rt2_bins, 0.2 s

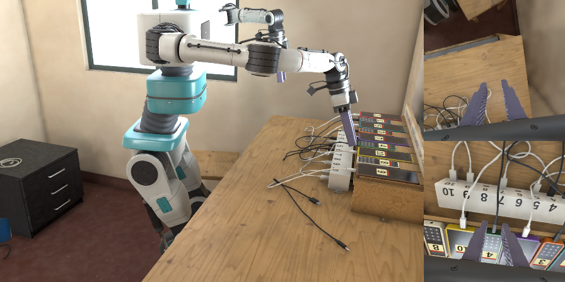R 647 -157 115, 33 -9 -94, 24 97 0, 30. L 435 307 213, 18 0 -98, 33 94 6, 30. Base. Camera 338 -1314 557, -12 92 -37, 99 13 0

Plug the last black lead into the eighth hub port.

0 120 124 150 127 119 124 196 128 128 128 128 128 128 196 128 128 128
